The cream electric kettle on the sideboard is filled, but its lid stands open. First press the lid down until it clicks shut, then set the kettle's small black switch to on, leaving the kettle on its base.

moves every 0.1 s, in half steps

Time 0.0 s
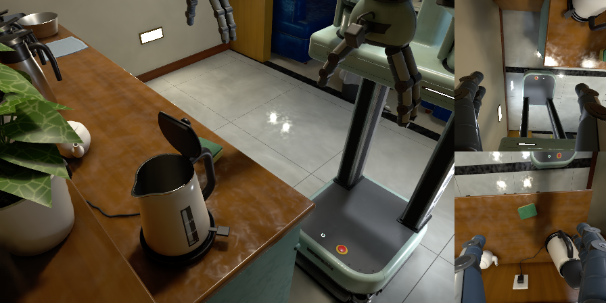C541 R488566446500600500565500424126t500425646i512574647m488574647e508516458 L553566364500600500435500576126t500575645i512426647m488426647e571515379

R500498500 L500498500t500499500i500501500m500501500
L492502506498500501500t500488500i500512500m500512500
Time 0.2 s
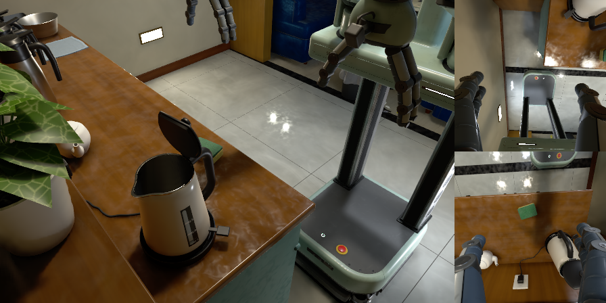C541 R488566446500600500565500424126t500425646i512574647m488574647e508516458 L553566364500600500435500576126t500574646i512427647m488427647e571515379

L481508515497500505500i500512500m500512500
L461516531493500513500t500489500i500511500m500511500
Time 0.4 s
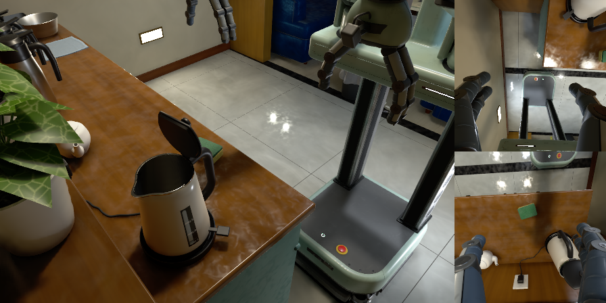C541 R488566446500600500565500424126t500425646i512574647m488574647e508515458 L551567365499600499435500576110t500564646i512437647m488437647e570516379

L439526545487498523500t500493499i500511499m500511499
L424532555482498532500t500494500i500511500m500511500
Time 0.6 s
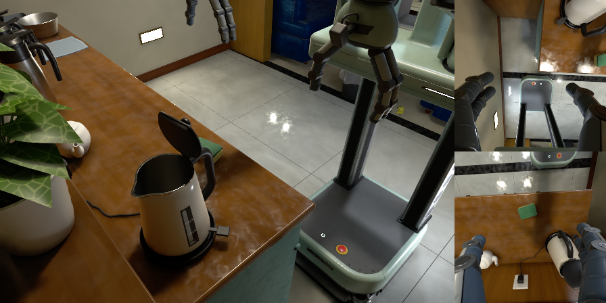C541 R488566446500600500565500424126t500425646i512574647m488574647e508515458 L546569369493600496435499576100t500560646i512443647m488443647e569517383

L416536558477498539500t500494500i500511500m500511500
L418534557475498540500t500494500i500512500m500512500
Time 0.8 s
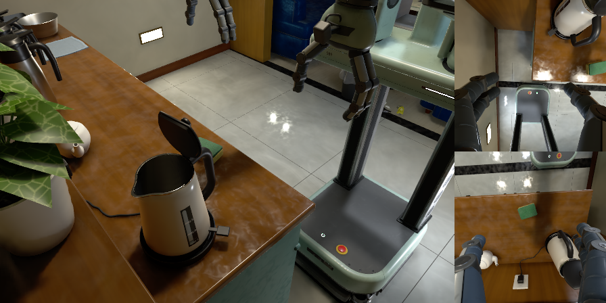C541 R488566446500600500565500424126t500425646i512574647m488574647e508515458 L541571372486599491434497576093t500558646i512448647m488448647e569521390

L421534552474498541500t500493500i500512500m500512500
L424532549475498543500t500492500i500512500m500512500
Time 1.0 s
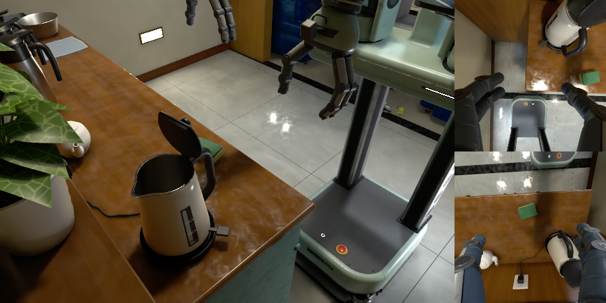C541 R488566446500600500565500424126t500425646i512574647m488574647e508515458 L533575377473595483434495575079t500553646i512457647m488457647e569525398

L425532546475498543500t500491500i500512500m500512500
L423532545475498543500t500491500i500512500m500512500
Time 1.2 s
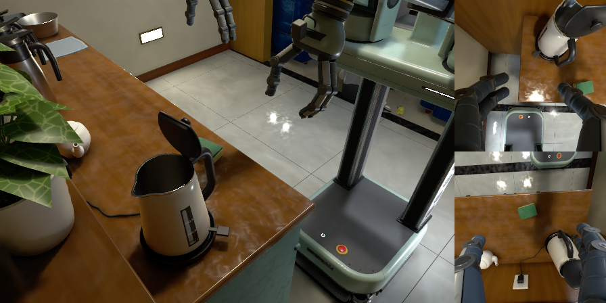C541 R488566446500600500565500424126t500425646i512574647m488574647e508515458 L528577379465591478435493575070t500549646i512462647m488462647e570530404

L421534545475498543500t500491500i500512500m500512500
L416534545475498543500t500491500i500512500m500512500
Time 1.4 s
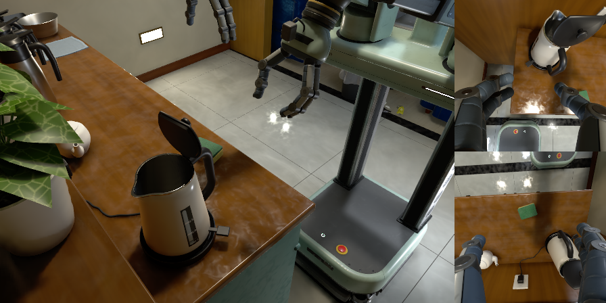C541 R488566446500600500565500424126t500425646i512574647m488574647e508515458 L522579383456585471435491575058t500544646i512469647m488469647e571535410

L409536546475498543500t500489500i500512500m500512500
L400538548477498539500t500488500i500512500m500512500
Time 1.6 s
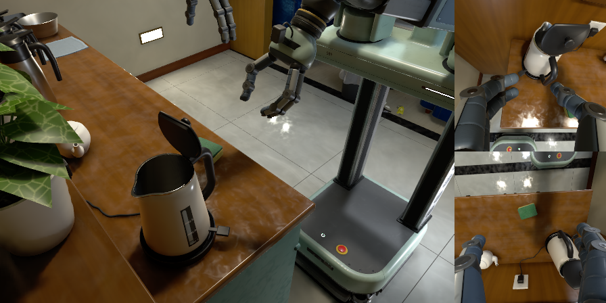C541 R488566446500600500565500424126t500425646i512574647m488574647e508515458 L513583387445575464435489576042t500536646i512477647m488477647e570541416

L395540547480500533500t500488500i500512500m500512500
L401536542486500524500t500487500i500506500m500506500
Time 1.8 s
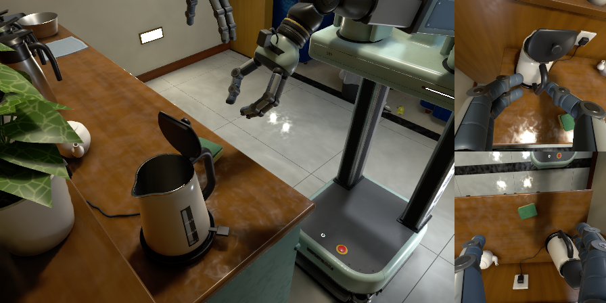C541 R488566446500600500565500424126t500425646i512574647m488574647e508515458 L505586390439568460436487576028t500529646i512484647m488484647e566547421

L419530533491500515500t500487500i500506500m500506500
L446520522t500487500
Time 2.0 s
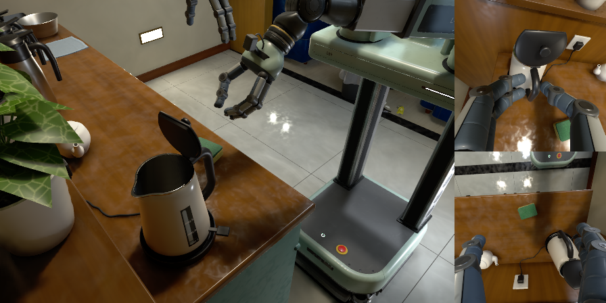C541 R488566446500600500565500424126t500425646i512574647m488574647e508515458 L498588393436565458437487576018t500521646i512486647m488486647e562552424

L471510512t500497499i500504499m500504499
Lt500491496i500509497m500509497
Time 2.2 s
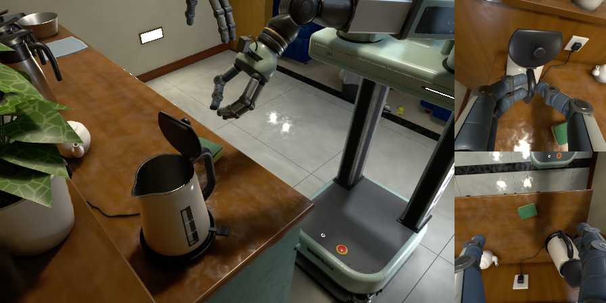C541 R488566446500600500565500424126t500425646i512574647m488574647e508515458 L496589394436564458437487576012t500517645i512488646m488488646e559553426

Lt500496499i500503499m500503499
Lt500490497i500506498m500506498
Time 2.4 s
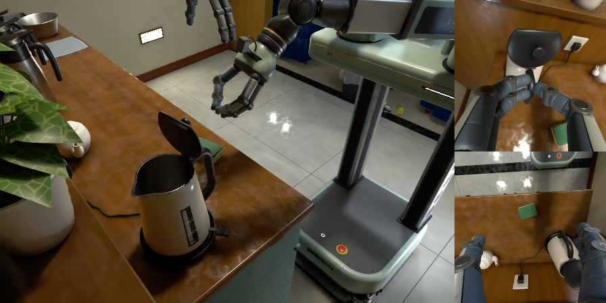C541 R488566446500600500565500424126t500425646i512574647m488574647e508515458 L496589394436564458437487576003t500513644i512492645m488492645e559553426

Lt500487496i500508497m500508497
Lt500502501i500498501m500498501
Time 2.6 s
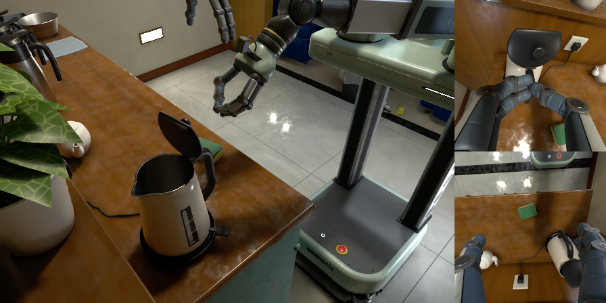C541 R488566446500600500565500424126t500425646i512574647m488574647e508516458 L496589394436564458437487576000t500508642i512495644m488495644e559553426

Lt500505503i500494502m500494502
hold
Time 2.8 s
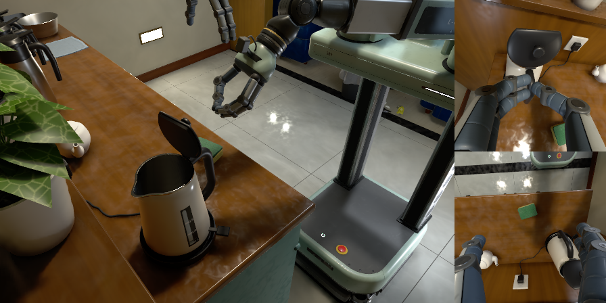C541 R488566446500600500565500424126t500425646i512574647m488574647e508515458 L496589394436564458437487576000t500510644i512493645m488493645e559553426

L502496499
hold
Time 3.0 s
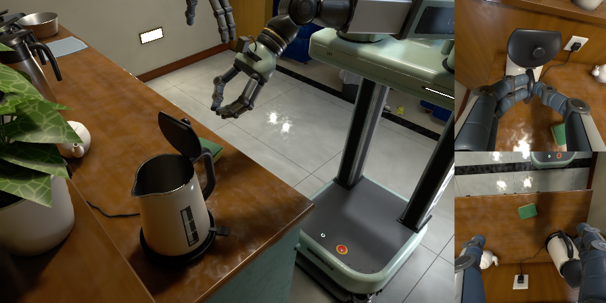C541 R488566446500600500565500424126t500425646i512574647m488574647e508515458 L496589394436564458437487576005t500512645i512490646m488490646e559553426

hold
hold
L497500500t500499500
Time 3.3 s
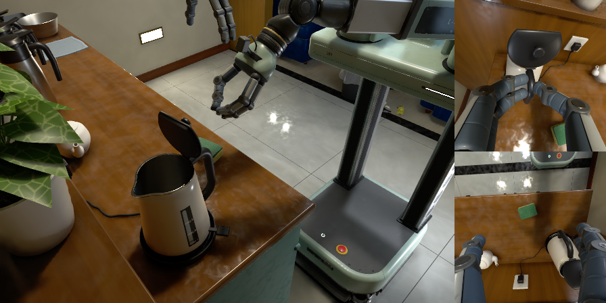C541 R488566446500600500565500424126t500425646i512574647m488574647e508515458 L496589394436564458437487576006t500512645i512489646m488489646e559553426

L483502498t500495500i500504500m500504500
L463508496
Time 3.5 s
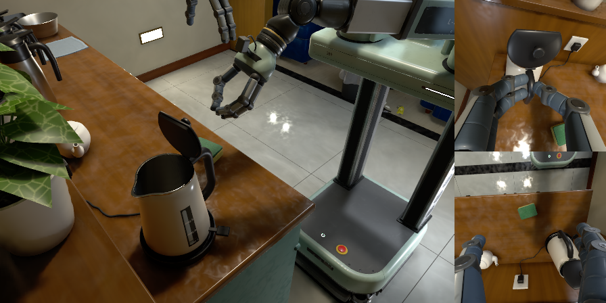C541 R488566446500600500565500424126t500425646i512574647m488574647e508515458 L495589394436564458437487576005t500511645i512490646m488490646e558553426

L438512485t500495500i500504500m500504500
L421516473t500496500i500504500m500504500
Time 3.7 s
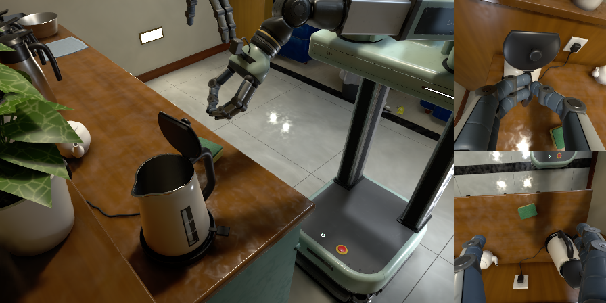C541 R488566446500600500565500424126t500425646i512574647m488574647e508515458 L491590393436564458437487576000t500508645i512492646m488492646e554554425

L419508459t500495498i500504499m500504499
L427500443t500487494i500510496m500510496
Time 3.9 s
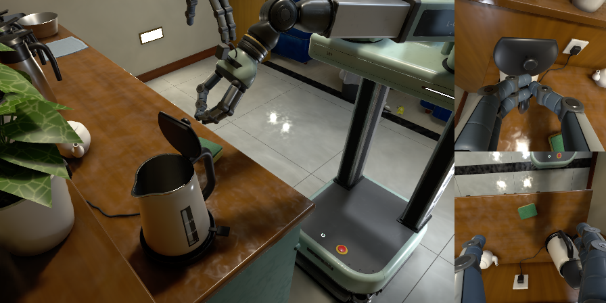C541 R488566446500600500565500424126t500425646i512574647m488574647e508515458 L486591391436564458437487576000t500506645i512494646m488494646e548555422

L432490429t500480488i500516492m500516492
L429486416
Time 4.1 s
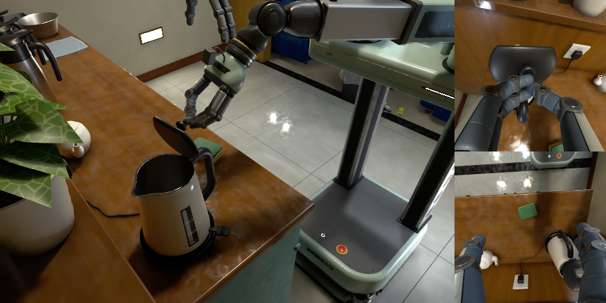C541 R488566446500600500565500424126t500425646i512574647m488574647e508515458 L480591387436564458437487576000t500503644i512496646m488496646e542554418

L425496411t500489494i500509496m500509496
L425510411t500496498i500504498m500504498
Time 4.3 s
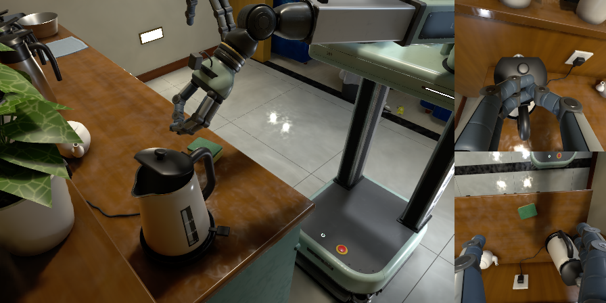C541 R488566446500600500565500424126t500425646i512574647m488574647e508515458 L475590381436564458437487576000t500501643i512497645m488497645e536553412

L435530424t500502501i500498501m500498501
L448544437
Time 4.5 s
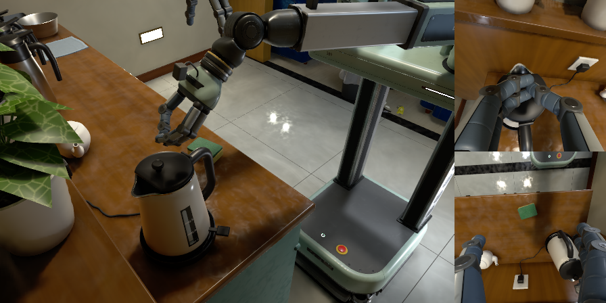C541 R488566446500600500565500424126t500425646i512574647m488574647e508515458 L468592372436565458437487576000t500503644i512496646m488496646e530555406

L466548460t500501500
L484548480
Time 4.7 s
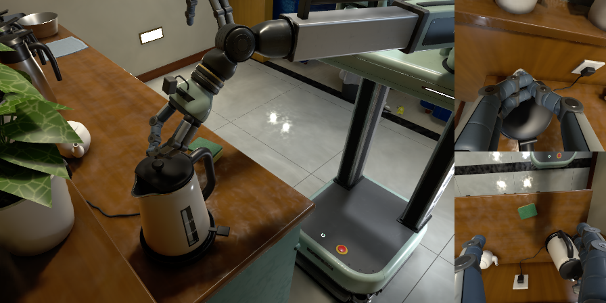C541 R488566446500600500565500424126t500425646i512574647m488574647e508515458 L464596368436565458437487576000t500504644i512495646m488495646e527558402

L495542491
L500542497
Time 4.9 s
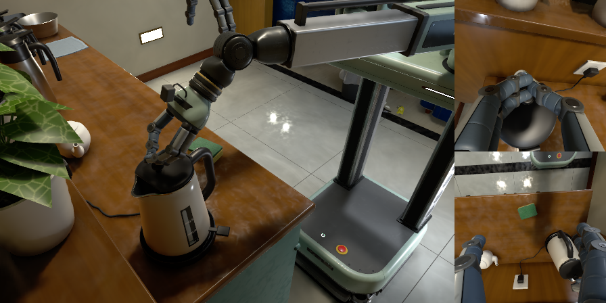C541 R488566446500600500565500424126t500425646i512574647m488574647e508515458 L463597367436564458437487576000t500505644i512495646m488497645e526560402

L500540500
Li500501500
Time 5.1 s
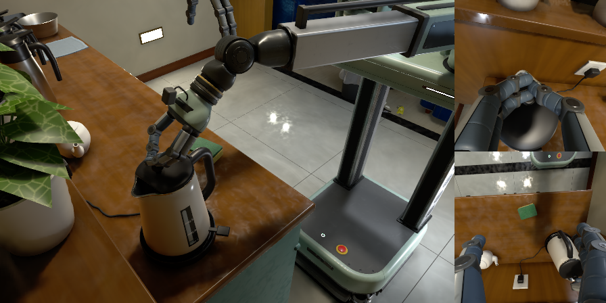C541 R489566447500600500565500424126t500425646i512574647m488574647e508515458 L463598367435563458437486576000t500505644i512495646m488499643e526561401

hold
hold
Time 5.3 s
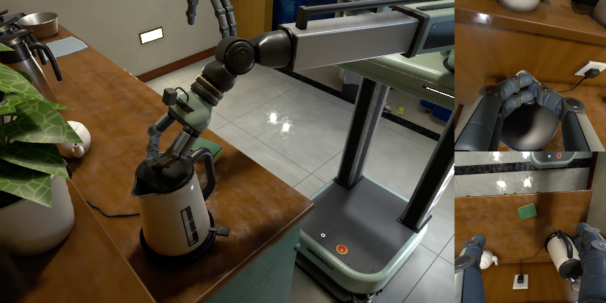C541 R489566447500600500565500424126t500425646i512574647m488574647e508516458 L464598366435562457437486576000t500506644i512496646m488499643e526562401

L499514506
L502496506m500495503
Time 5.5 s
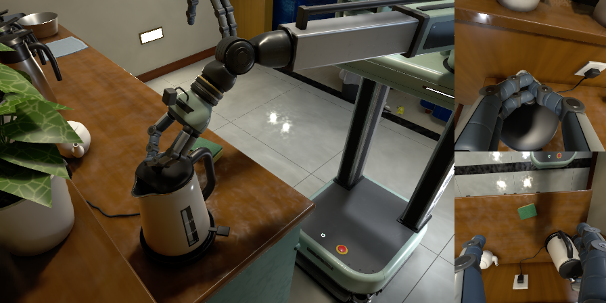C541 R489566447500600500565500424126t500425646i512574647m488574647e508516458 L463598367435563458437486576000t500506644i512496646m488499643e526562401

L525472503t500499499
L556456500502502496500
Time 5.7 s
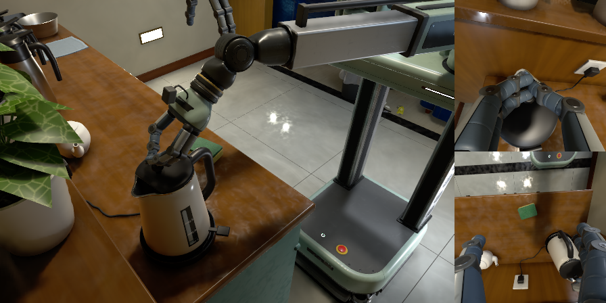C541 R488566446500600500565500424126t500425646i512574647m488574647e508516458 L465597367436564458437486576000t500505644i512496646m488496645e527560402

L595456492502504496500
L624476489
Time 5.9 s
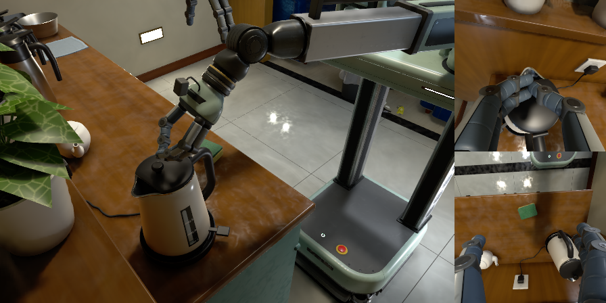C541 R488566446500600500565500424126t500425646i512574647m488574647e508516458 L472594366436565459438487577000t500505644i512496646m488495646e532557401

L632518490502506496500
L624556489502506496500t500499500
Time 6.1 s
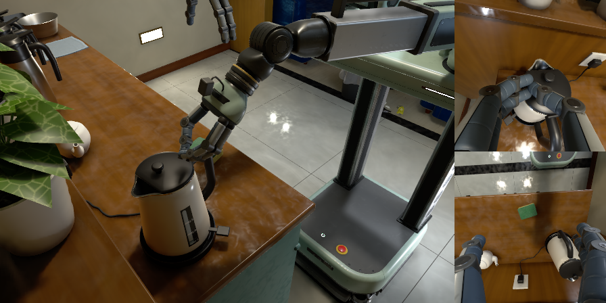C541 R488566446500600500565500424126t500425646i512574647m488574647e508515458 L482595366436566460439487578000t500505644i512496646m488495646e542556400

L595594492503506495500
L563622493m500501500
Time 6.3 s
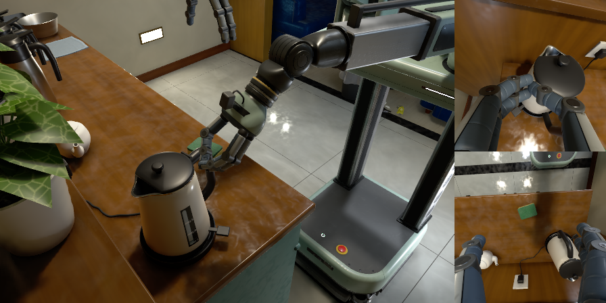C541 R488566446500600500565500424126t500425646i512574647m488574647e508515458 L489600365436566462440487579000t500505644i512496646m488495646e550561399

L536638497502504496500
L517648499502504496500t500499500
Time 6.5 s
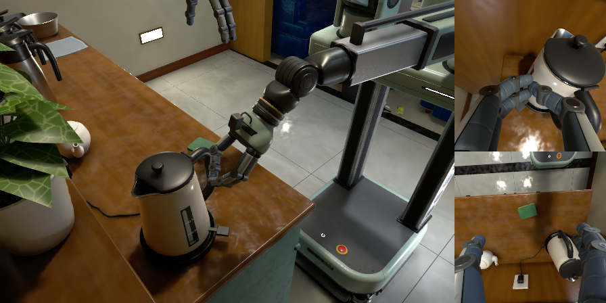C541 R488566446500600500565500424126t500425646i512574647m488574647e508515458 L493613365436567463440487579000t500505644i512496646m488495646e554569399

L507650499
L503650500t500498500
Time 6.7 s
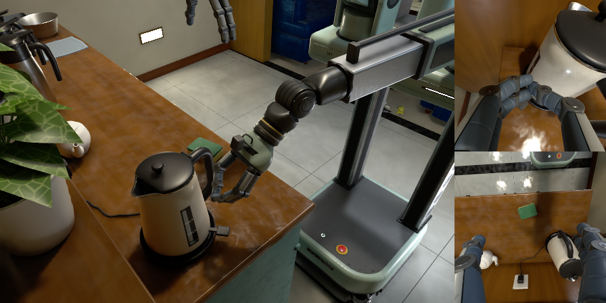C541 R488566446500600500565500424126t500425646i512574647m488574647e508515458 L493625365436568464441487580000t500505644i512496646m488495646e554579398

L501642502
L501628502m500501500
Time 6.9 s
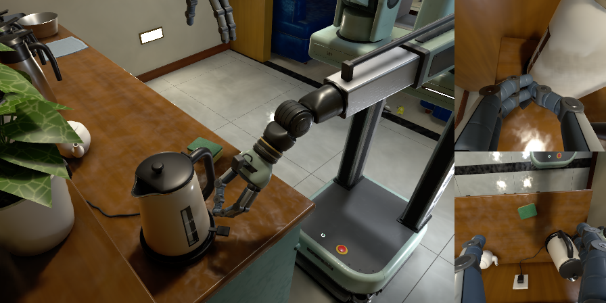C541 R488566446500600500565500424126t500425646i512574647m488574647e508515458 L493636365436568464441487580000t500505645i512496646m488495646e554588398

L501602502i500501499
L501576502
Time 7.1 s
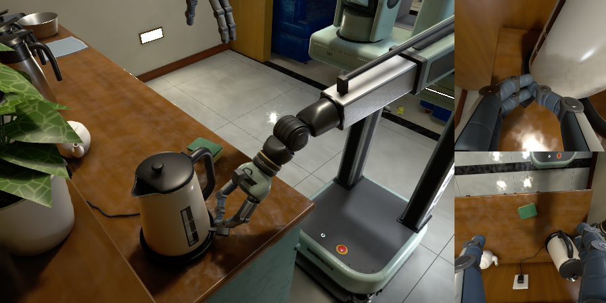C541 R488566446500600500565500424126t500425646i512574647m488574647e508515458 L493645365437568464441487580000t500504645i512495646m488495646e554596398

L502556499m500502499
L502542499
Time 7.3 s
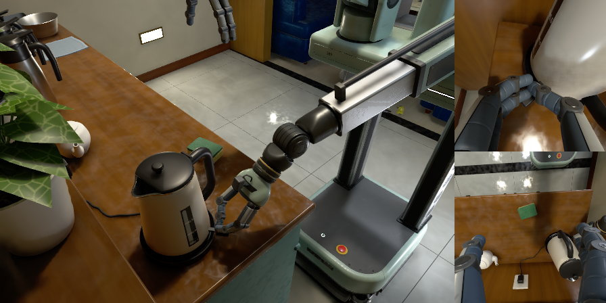C541 R488566446500600500565500424126t500425646i512574647m488574647e508515458 L493648365436568464441487580000t500504645i512495646m488496645e553600398

L502528499
Lm500501500
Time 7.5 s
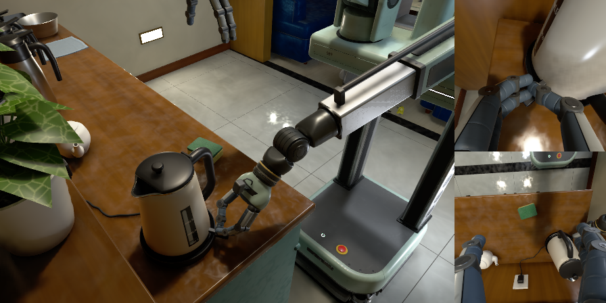C541 R488566446500600500565500424126t500425646i512574647m488574647e508515458 L493651365436568464441487580000t500505645i512495646m488497645e553602398

hold
hold
L500492503
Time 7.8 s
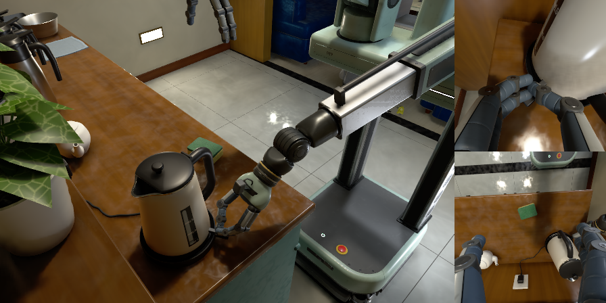C541 R489566446500600500565500424126t500425646i512574647m488574647e508516458 L493651364436568464441487580000t500505645i512495646m488497645e554603398

L504472502
L522442498t500501500i500499500m500499501
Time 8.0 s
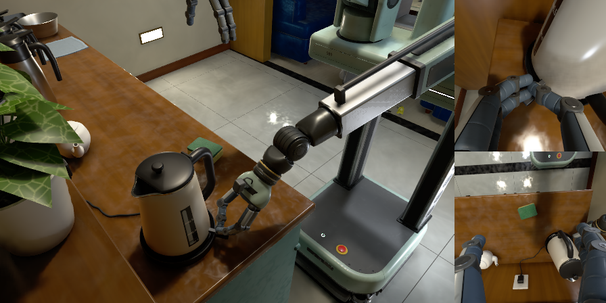C541 R488566446500600500565500424126t500425646i512574647m488574647e508516458 L493650365437568464441487580000t500505645i512495646m488496646e554602398

L545414490t500505500i500496500m500495500
L576406486t500519501i500483501m500486500
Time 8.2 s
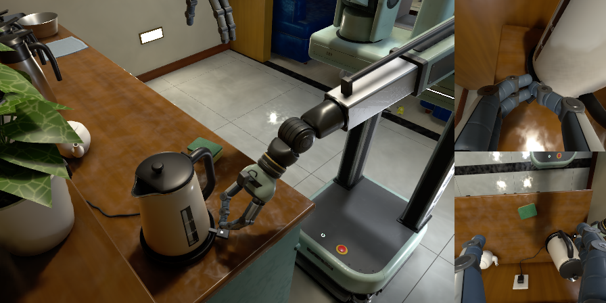C541 R488566446500600500565500424126t500425646i512574647m488574647e508516458 L497642364437568464441487580000t500507645i512493646m488494646e556597398

L598408482t500507501i500494501m500493501
L609414480t500515501i500485501m500485501
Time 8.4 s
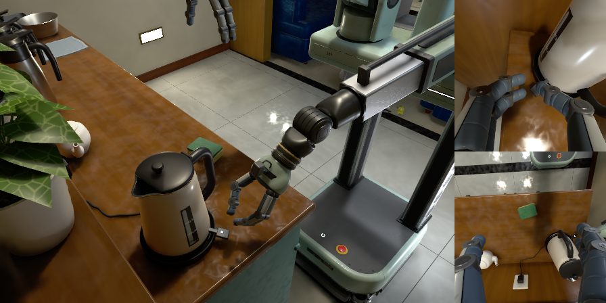C541 R488566446500600500565500424126t500425646i512574647m488574647e508515458 L505635363437568464441487580013t500516646i512485647m488486646e563591397

L609420480t500520500i500479500m500477501
L592434484t500529500i500473500m500472500
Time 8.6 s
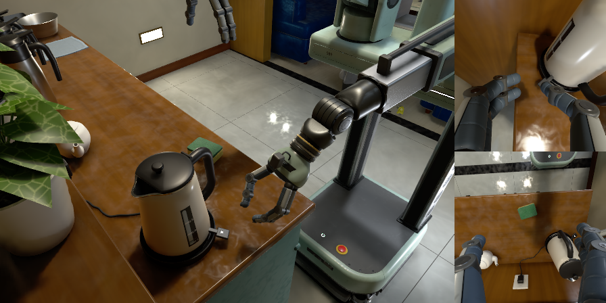C541 R488566446500600500565500424126t500425646i512574647m488574647e508515458 L511631362436568464441487580028t500524646i512478647m488479647e571585397

L570450486t500536499i500464500m500464500
L542470492t500539499i500459499m500459499
